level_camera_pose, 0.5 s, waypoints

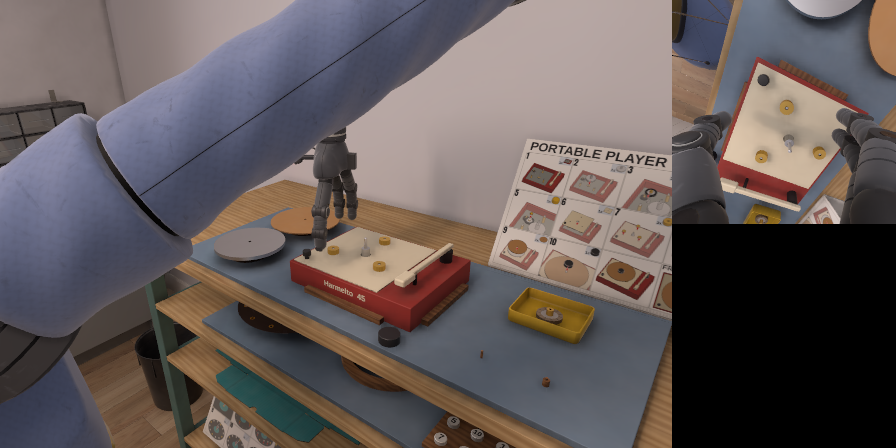R -16 372 889, 0 100 0, 32 0 95, 139, tips 0 -82 177, 15 79 178, -15 79 178. Base. Camera 506, -1 39 92, 100 3 0
R496593472500600500532500595139t500500500i500500500m500500500 B500500500

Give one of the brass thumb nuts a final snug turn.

R501593467499600500453500588107t500513500i500478500m500478500 B500501500
